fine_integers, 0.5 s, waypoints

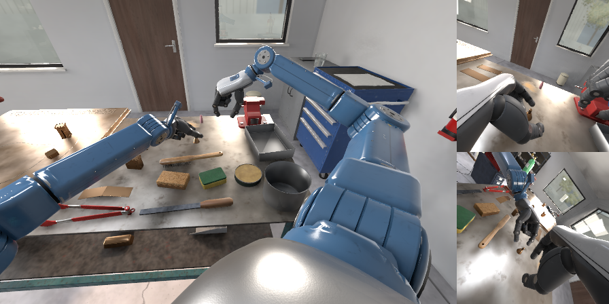R 638 -644 158, 22 -1 -97, 68 72 14, 25, tips 21 34 177, 22 99 178, 9 61 106, -14 57 94, -30 56 85. L 717 -522 86, -18 -76 -63, -97 23 0, 30, tips 21 -30 177, 22 -102 178, 9 -62 105, -14 -57 94, -30 -56 84. Camera 115 -72 537, 52 -59 -61, -75 -66 0
63848,-64372,15751,10904,27153,1047,2519,2114,3386,17709,2188,9926,17752,896,6144,10579,-1418,5695,9364,-3044,5558,8464,71651,-52188,8588,14604,-18430,6933,2999,2102,-3049,17670,2166,-10190,17810,916,-6166,10505,-1391,-5728,9374,-3044,-5554,8437

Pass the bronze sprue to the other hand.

63890,-64393,15803,10893,27156,1029,2554,2127,3391,17711,2150,9886,17771,889,6139,10585,-1429,5729,9371,-2996,5517,8459,73154,-51053,8251,15511,-17836,7437,2990,2118,-3055,17672,2138,-10171,17830,888,-6127,10448,-1396,-5693,9317,-2988,-5527,8385
